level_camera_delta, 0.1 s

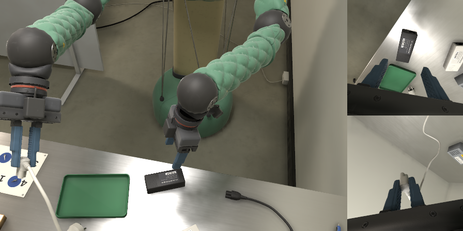R -273 518 337, -3 57 -82, 75 55 36, 17. L 4 708 487, -24 97 -8, 23 -2 -97, 68. Camera 855, 1 76 65, 100 -1 0

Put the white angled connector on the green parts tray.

R500500500500500500484 L500500500
